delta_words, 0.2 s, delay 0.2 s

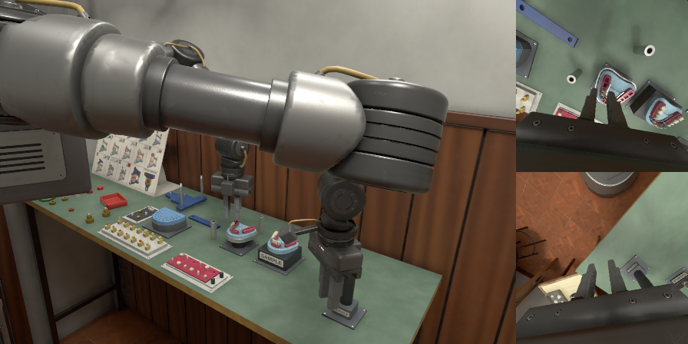R 142 449 583, 0 100 1, -31 -1 95, 23. L -63 490 1000, 0 100 0, 95 0 -30, 18. Base. Camera 587, 1 34 94, 100 -2 0

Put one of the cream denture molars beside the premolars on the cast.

R right 0 L left 78 down 2 near 54 ccw 41 open 1 B500500500
